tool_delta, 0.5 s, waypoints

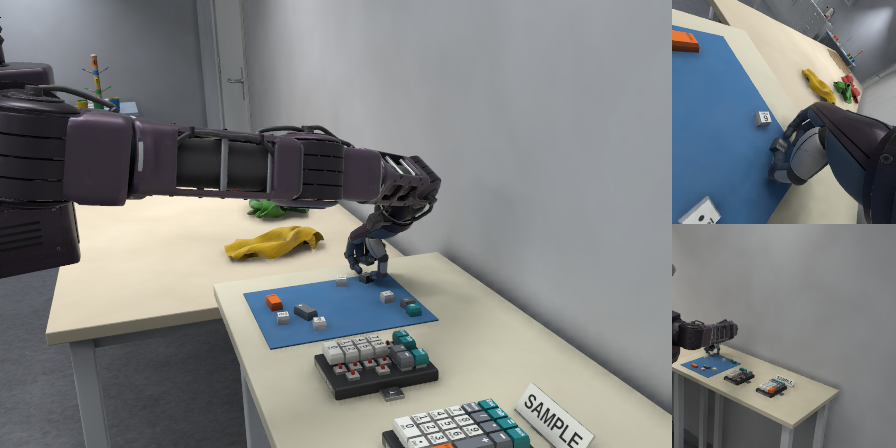R 36 421 1086, 0 100 0, -65 0 76, 11, tips 14 22 90, 14 57 92, 5 36 62, -8 34 56, -18 33 50. Base. Camera 428, -1 29 96, 100 4 0

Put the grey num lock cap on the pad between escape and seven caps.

R500500506500500500492t500504500i501491500m500500500r500500499l500500500
